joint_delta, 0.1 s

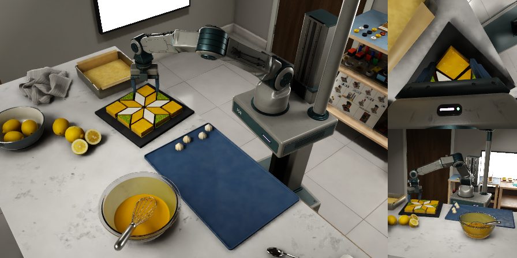R joints -7 52 -64 95 51 66 47, 508 -303 37, 0 0 -100, -88 47 0, 87. Torso joints 509. Base. Camera 975 954 1004, -36 -65 -67, -87 49 1

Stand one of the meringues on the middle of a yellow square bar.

R497492494496492509505500 B500500500
